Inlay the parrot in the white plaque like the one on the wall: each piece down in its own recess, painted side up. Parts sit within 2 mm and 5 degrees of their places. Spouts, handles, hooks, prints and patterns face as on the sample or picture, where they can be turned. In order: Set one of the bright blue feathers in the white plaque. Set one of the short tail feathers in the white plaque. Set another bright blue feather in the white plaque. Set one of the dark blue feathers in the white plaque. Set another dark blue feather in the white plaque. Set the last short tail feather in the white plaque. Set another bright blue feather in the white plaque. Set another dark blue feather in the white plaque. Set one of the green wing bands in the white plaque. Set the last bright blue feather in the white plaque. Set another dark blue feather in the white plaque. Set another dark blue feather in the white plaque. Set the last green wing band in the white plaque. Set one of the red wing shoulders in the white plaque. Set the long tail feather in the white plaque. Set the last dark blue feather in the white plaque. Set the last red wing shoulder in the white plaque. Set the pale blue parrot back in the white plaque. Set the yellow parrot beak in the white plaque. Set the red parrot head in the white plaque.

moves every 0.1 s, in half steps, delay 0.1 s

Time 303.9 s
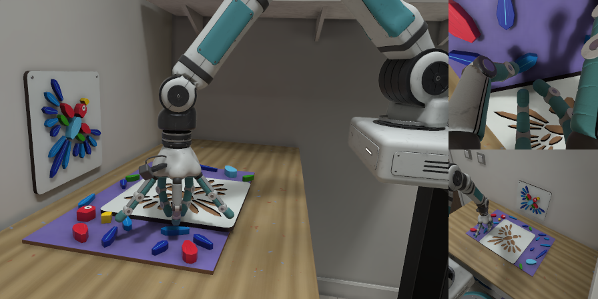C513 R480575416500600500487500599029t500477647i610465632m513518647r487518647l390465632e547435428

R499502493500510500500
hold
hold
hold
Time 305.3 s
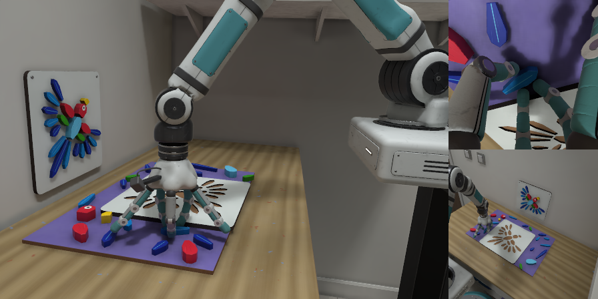C513 R480581414500600500493500600029t500477647i610465632m513518647r487518647l390465632e543439427

hold
Rt500503500i503499497m499498500r501499500l497499497
Rt500506500m497495500r503496500
hold
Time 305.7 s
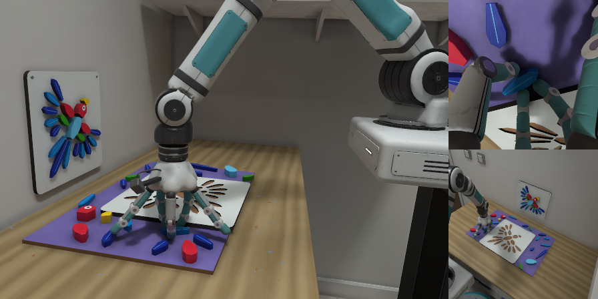C513 R480581414500600500493500600027t500479647i610465632m512517647r487518647l390465632e543439427

Rt500506500m496495500r503496500
Rt500501499m499499499r503495499
Rt500503498i502499498m498498498r501498499
Rr501499499l498499498
Ri501499499m499498499r500500499l499499499
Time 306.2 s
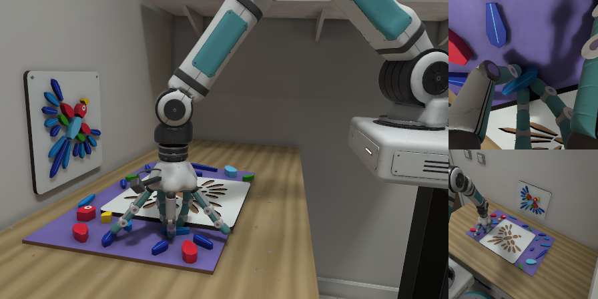C513 R480581414500600500493500600020t500482647i610465632m510514647r489514647l390465632e543439427

hold
hold
R499492506500498500500
R493484515500494500500
R479478532499486502500
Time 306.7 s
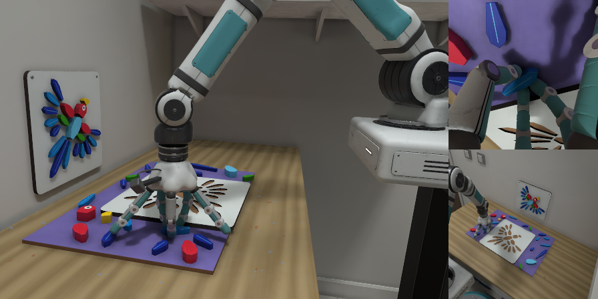C513 R479581415500600500493500600020t500483647i610464631m510514647r489515647l390464631e543439427

R463474551499476502500
R447478572500466500500
R436486585500460500500
R434494591500458500500
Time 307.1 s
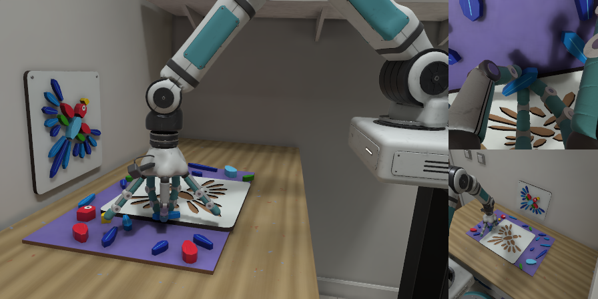C513 R472576425500600500476500597020t500483647i611464631m510514647r489515647l389464631e542440432

R435496589500458500500
R445500576500462500500
R457504559502470501500
R473504538502482501500
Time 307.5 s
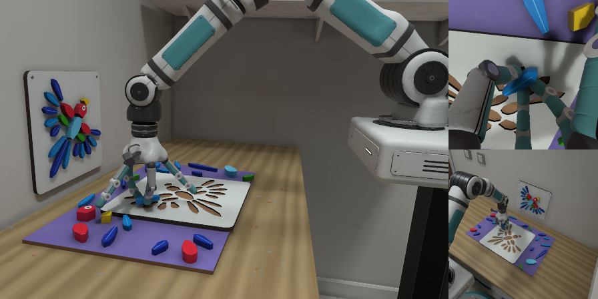C513 R458576444501600499447501585020t500483647i611464631m510514647r489515647l389464631e536447442

R489504519499492502500
R497502507
R501500503502500501500
hold
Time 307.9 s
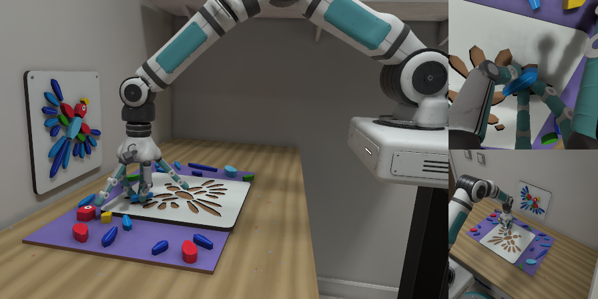C513 R454577449500600499440501580020t500483647i611464631m510514647r489515647l389464631e534451444

hold
hold
R503500499
R501502498
R501502498500502500500
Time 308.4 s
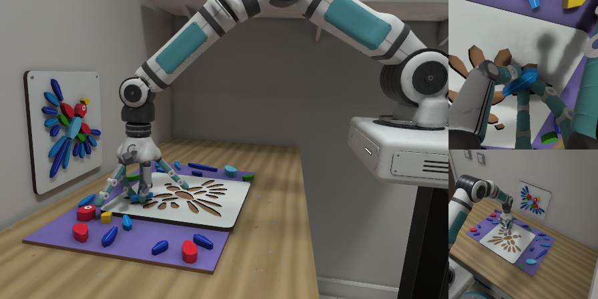C513 R454577449500600500440500580020t500483647i611464631m510514647r489515647l389464631e534451444

R502502501
R502504501
R501504503
R501504503t500502499m500498499r500498499
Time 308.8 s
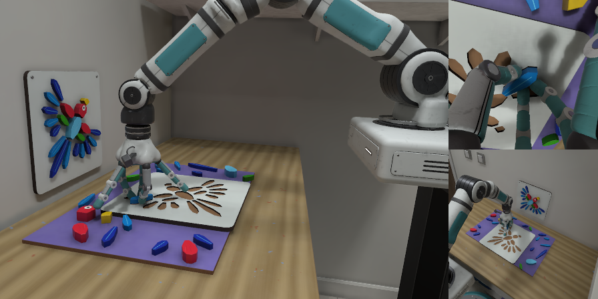C513 R454578449500600500441500581020t500483647i611464631m510514647r489515647l389464631e533452444

Rt500501500m500499500r500499500
Rt500499500m500501500r500501500
Rm501501500
Rt500498500r499501500
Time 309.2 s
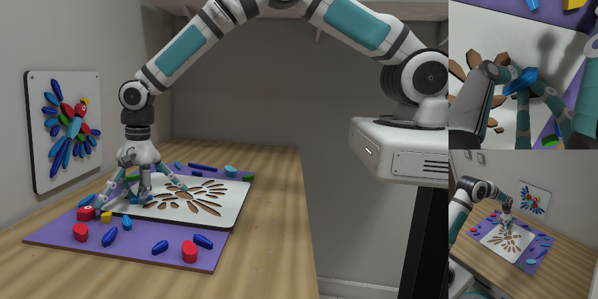C513 R453579449500600500441500581020t500483647i611464631m510514647r489516647l389464631e533452444

Rm501502500r499501500
Rr499502500
Rt500498501m501502501
Rm501501501r498502501
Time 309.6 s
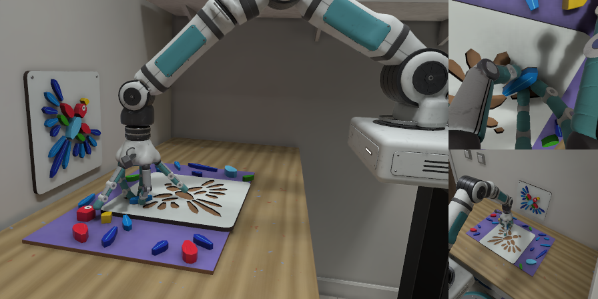C513 R453579449500600500441500581022t500482646i611464631m510516646r488517646l389464631e533452444

Rt500497501m502501501r499501500
Rm502502501
hold
Rr500499500
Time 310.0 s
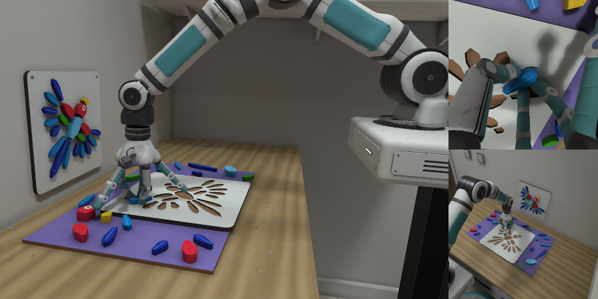C513 R453579449500600500441500581024t500481646i611464631m511515646r488518646l389464631e533452444

Rt500497501r501498500
hold
hold
hold
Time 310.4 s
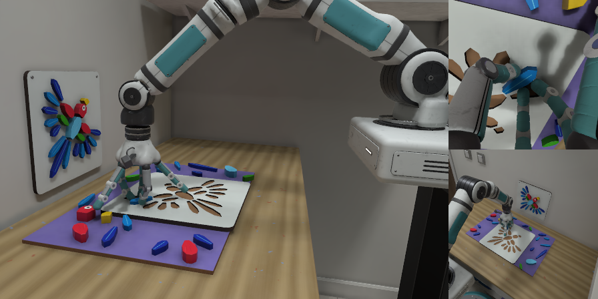C513 R453579449500600500441500581024t500480646i611464631m511516647r488516646l389464631e533452444

Rm501503502
hold
Rt500498502
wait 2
R501496503
R499490502498498499500m502502501
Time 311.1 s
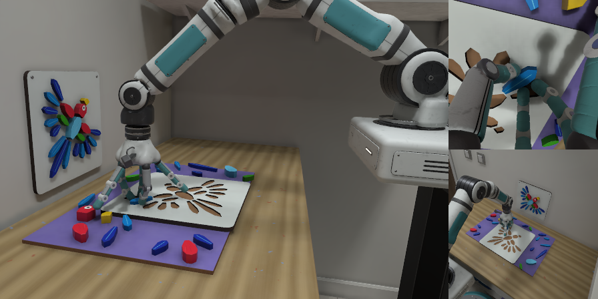C513 R453579449500600500441500581024t500480647i611464631m511517647r488516646l389464631e533452444

R487482500499488502500t500500499m501501500
R471478500499478502500i501500499m500499499r500501500l499500499
R446484497500460500500t500499499i502500498m500500499r499502501l498500498
R425490496500444500500t500499499r499502500
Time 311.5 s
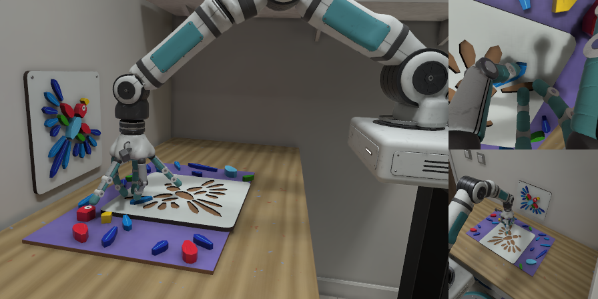C513 R448575449500600500431500573026t500479647i610464631m512517648r488516646l390464631e532453444

R417496494500438500500i503499497m501500499r499501500l497499497
R416498496501438503500
R427502497501446503500
R439506498501454503500i503499497l497499497
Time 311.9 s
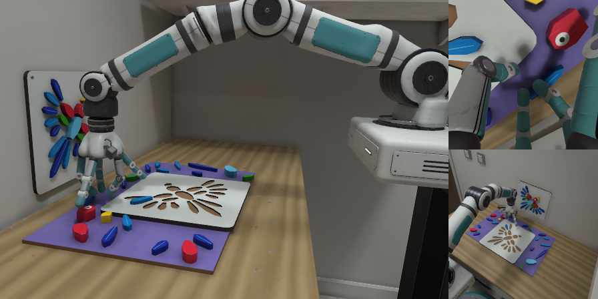C513 R430575448500600500406500535027t500478646i611464631m513517646r488517647l389464631e525469443

R453510498499464502500
R470510499499478502500
R487506500501490503500
R497500501501496503500
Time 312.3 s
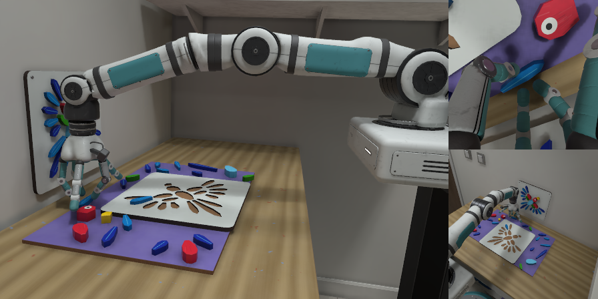C513 R421578447500600500401500512027t500478646i611464631m513517646r488517647l389464631e520489443

hold
hold
R502502501
R502506501
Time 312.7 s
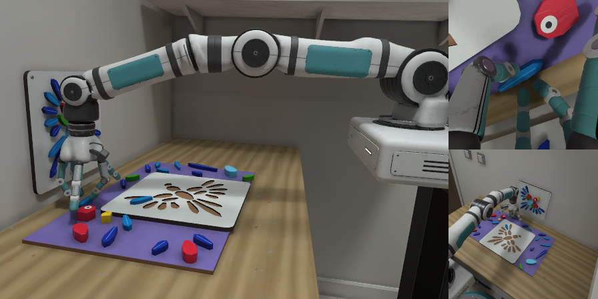C513 R420578447499600500401499511027t500478646i611464631m513517646r488517647l389464631e520490443

R504510502
R504510502
R504510502
R502506501
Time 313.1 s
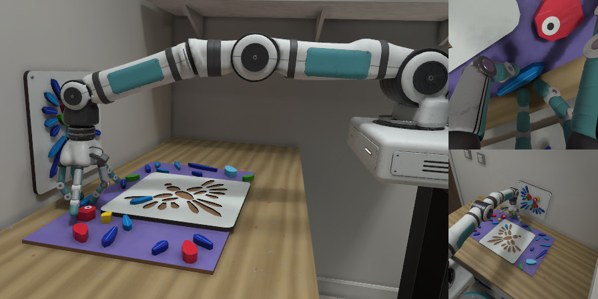C513 R420580447499600500401499511027t500478646i611464631m513517646r488517647l389464631e520492443

R504502502
hold
hold
Rt500501500m499499500r501499500
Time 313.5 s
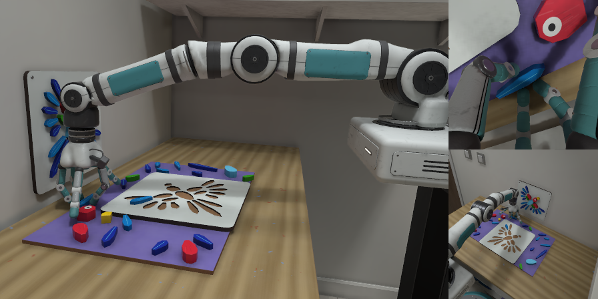C513 R420581447499600500401499511027t500478646i611464631m513517646r488517647l389464631e520493443

Rt500504500m497496500r503496500
hold
Rt500504500m497496500r503496500
Rt500504500m497496500r503496500
Rt500501500m497496500r503495500
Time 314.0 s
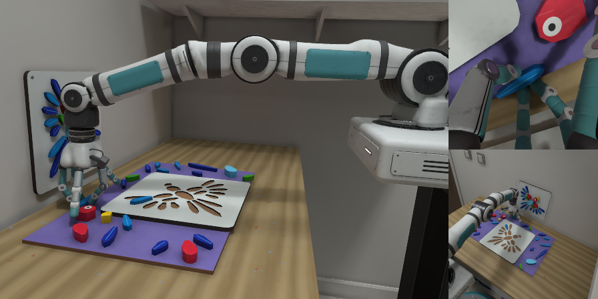C513 R420581447499600500401499511019t500482647i611464631m510514647r490514647l389464631e520493443

Rt500501499i501500499m499499499r501498499l499500499
hold
Ri499500500l501500500
Rm500499499r500500499
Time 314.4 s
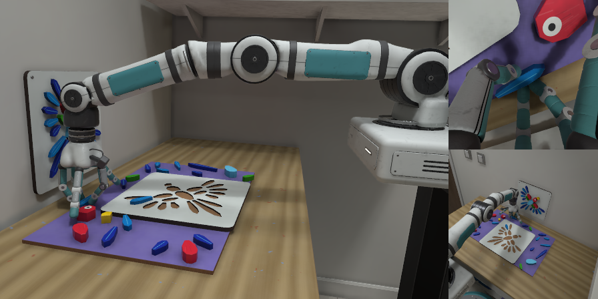C513 R420581447499600500401499511017t500482647i610464632m509513647r491513647l390464632e520493443

hold
hold
hold
hold
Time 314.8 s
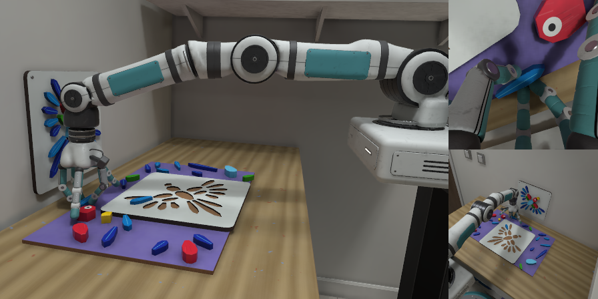C513 R420581447499600500401499511018t500482646i606465635m509513646r491513647l394465635e520493443

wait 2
R509488500500498500500
R517480501
R530474501500494500500m501499500r499498500
R547474499498490499500
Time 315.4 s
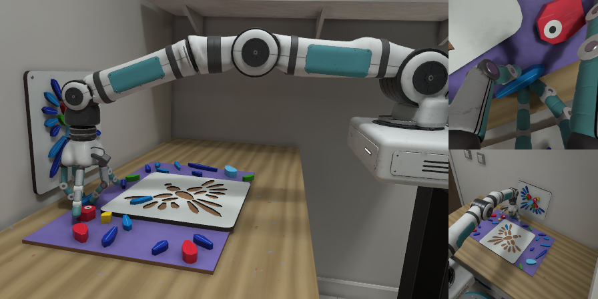C513 R421580447499600500401499511018t500482646i606465635m509513646r491513647l394465635e520488443

R558474498498490499500
R572478498500488500500
R582482498500484500500
R596488498501482498500
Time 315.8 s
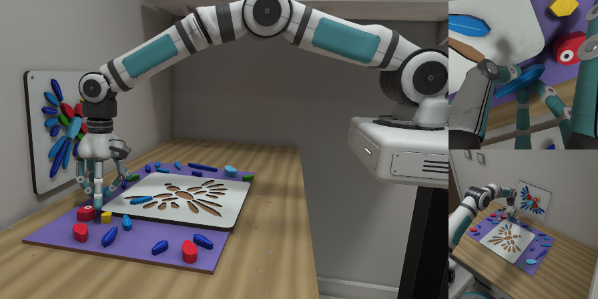C513 R433575446499600500400499502018t500482646i606465635m510513647r490513647l394465635e526466443

R609494498501478498500
R617498495499476497500
R622498494499478497500
R619500495501478498500r501499499
